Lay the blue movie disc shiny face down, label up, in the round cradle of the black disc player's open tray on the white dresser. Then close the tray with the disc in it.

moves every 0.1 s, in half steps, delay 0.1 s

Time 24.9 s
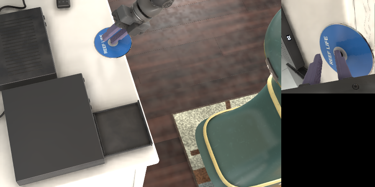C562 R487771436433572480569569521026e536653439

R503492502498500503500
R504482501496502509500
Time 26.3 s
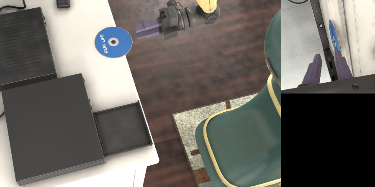C562 R509769442405512473511599503028e552684467

R482536495494500515500e503550492
R463524487498500511500
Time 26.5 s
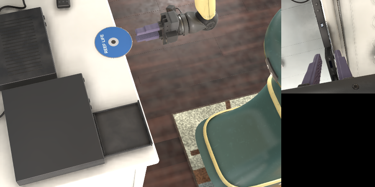C562 R509772442404505472505600501028e555694468

R458512486
R468506490
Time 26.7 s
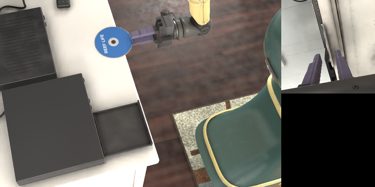C562 R504775440404500472500600500028e554698466

R482502495
hold
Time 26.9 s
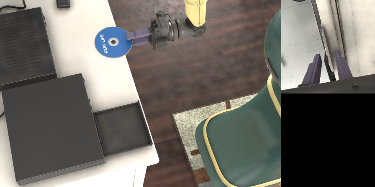C562 R501775439404500472500600500028e553699465

hold
R502502501500500500472
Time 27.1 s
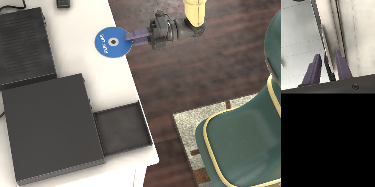C562 R500775439404500472500600500028e553699465

hold
hold
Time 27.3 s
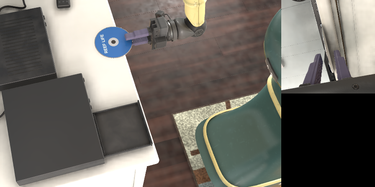C562 R501775439404500472500600500013e553698465

hold
hold
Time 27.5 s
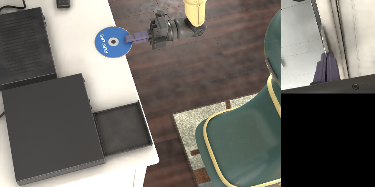C562 R501775439404500472500600500001e553698465

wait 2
R500504500
R500506500
hold
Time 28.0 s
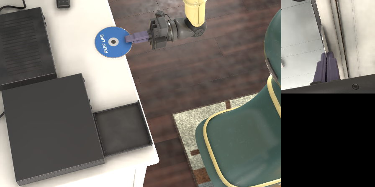C562 R501775439404500472500600500001e553699465

hold
R498488496499500497500
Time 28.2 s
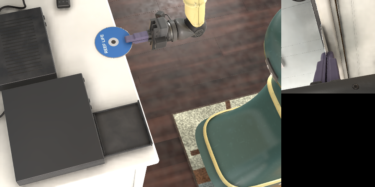C562 R501775439404500472500600500001e553699465

R498470489501500496500
R500450476504498493500e477420494
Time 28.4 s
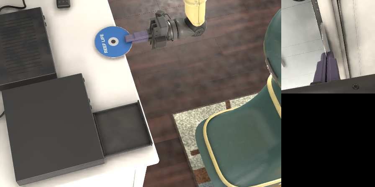C562 R500773439404501472501600500001e553698465

R500440461507492490500e470402484
R498444443510484485500e464396471
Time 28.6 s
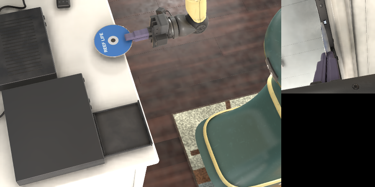C562 R501767435405505471504600502001e551691464

R498456428514476483500
R498472421516474484500
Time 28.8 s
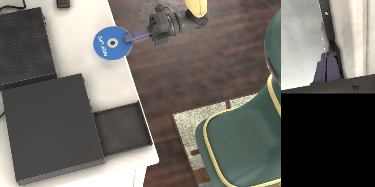C562 R500761428407512464510599507001e547681461

R499482422516472484500
R501486423514472483500e468428437
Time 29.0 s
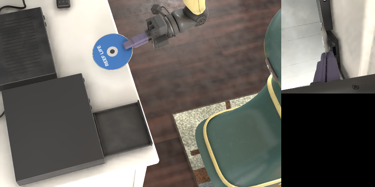C562 R500758419412520456515598514001e543672456

R502488426513472485500e470426434
R500488425516470484500
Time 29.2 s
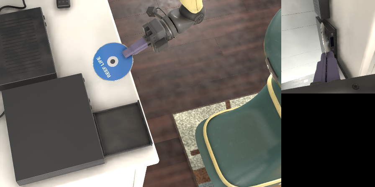C562 R500756411419528448520596521001e539665450

R502488426516470484500
R502488426516472484500
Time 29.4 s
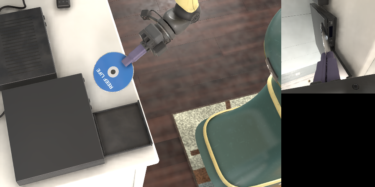C562 R500755403427536442523593530001e536659442

R502488426516472484500
R503488427516472484500
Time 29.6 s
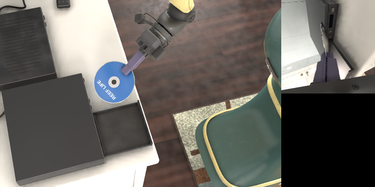C562 R501753394437544437525589538001e534652435

R504488430514472483500
R502486429514472483500e505436421
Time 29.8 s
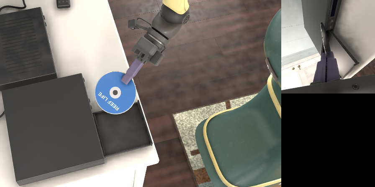C562 R501752386446551433526585545001e533646427

R502486429516472484500
R504488433515474486500
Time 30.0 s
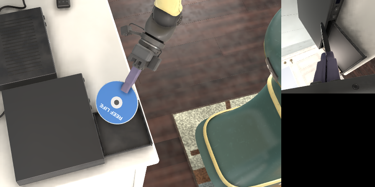C562 R501750378457558431526581552001e533640419

R503488442513478487500
R502492458510484490500
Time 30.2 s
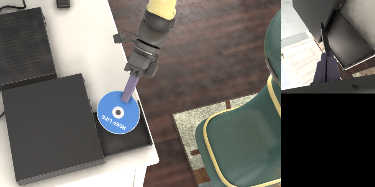C562 R502749373465563430525578558001e534636411

R502496472507488493500
R501498488
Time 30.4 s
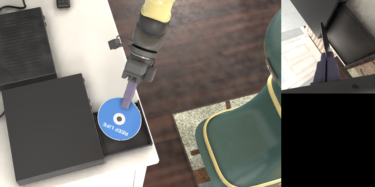C562 R502747367473567431524574563001e534633406

R501500496
hold
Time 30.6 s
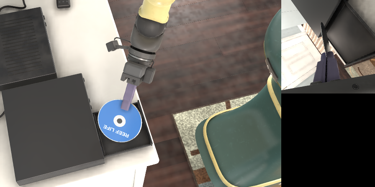C562 R502747366475568432523573564001e535632405

hold
R501512498
R502522497
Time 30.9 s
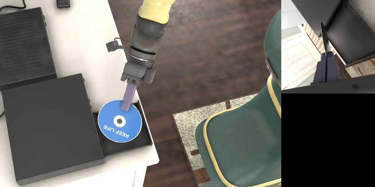C562 R502747366475568432523573564001e535632405

R502526494
R500528493
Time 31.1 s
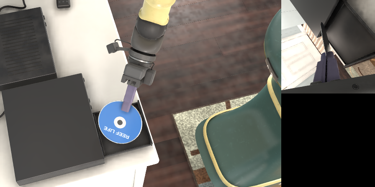C562 R502749365475568432524573564001e534634405

R501524496
R501518498500500500515
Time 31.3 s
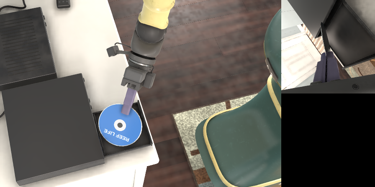C562 R502752364475568431524573564001e533637404

R501510498
hold
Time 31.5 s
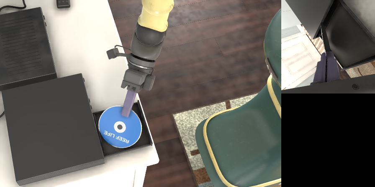C562 R502754364475568431524573564008e532638404

R502508504501500498500
R505518511
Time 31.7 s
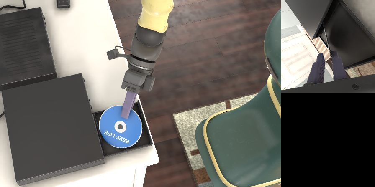C562 R502754364475568431524573564016e532639404

R506526516503500499500
R507530519506500499500
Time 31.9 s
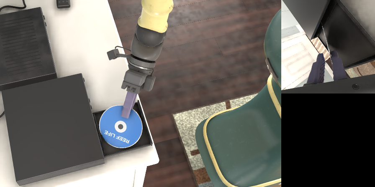C562 R503756365476569432524572565016e531640405

R507532522506500499500
R507532522504500498500
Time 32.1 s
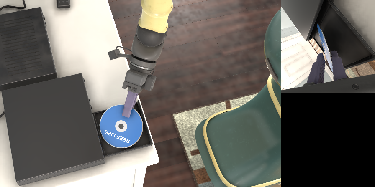C562 R503759367476570433524571566016e530642405

R508532520504500498500
R508530517504500498500
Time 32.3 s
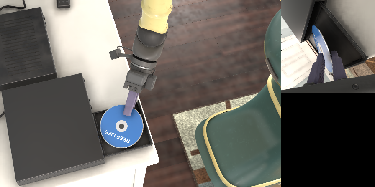C562 R504762370476571434525570567016e530644406

R508522517503500499500
R506514516503500499500
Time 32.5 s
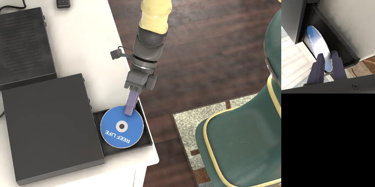C562 R505765372477573435525569568016e529647407

R505504513
R505496513
